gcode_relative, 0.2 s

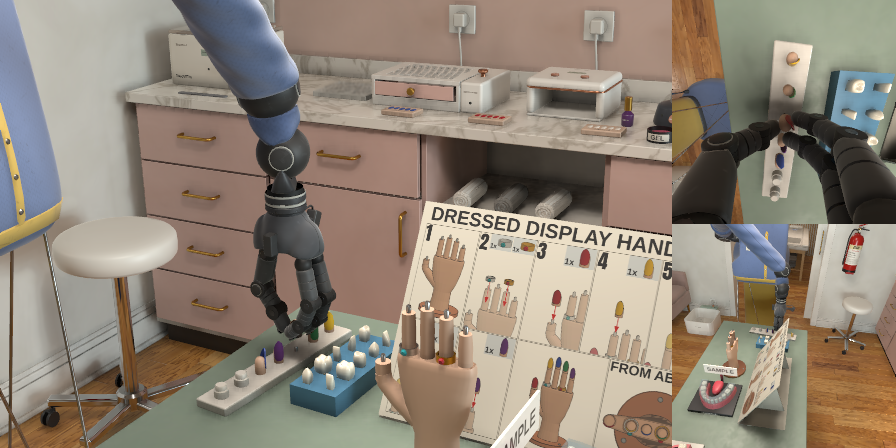R 565 176 65, 0 0 -100, 99 -13 0, 7, tips 0 -16 177, 15 18 179, -15 9 177. Camera 1250 -1059 715, -42 85 -33, 90 43 -3

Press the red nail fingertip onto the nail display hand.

G91 G1 X0.0 Y-0.9 Z12.0 A0.0 B0.0 C0.0 S0.0
